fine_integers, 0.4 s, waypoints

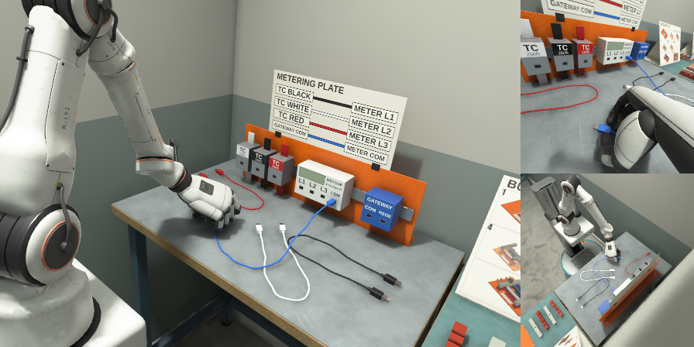R 584 127 1, 33 26 -91, 60 -80 -1, 10, tips 25 44 155, 25 89 157, 9 61 105, -14 57 93, -30 56 85. Base. Camera -101 -543 596, 72 55 -42, 63 -77 8
58423,12748,85,-27860,-9312,-6045,992,2457,4412,15467,2505,8931,15653,873,6138,10520,-1378,5699,9341,-3013,5577,8483,0,0,0

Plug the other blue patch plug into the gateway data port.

58409,12713,-490,-27865,-9305,-6050,979,2476,4428,15484,2499,8881,15632,867,6153,10547,-1387,5712,9316,-3047,5585,8437,8,3,1
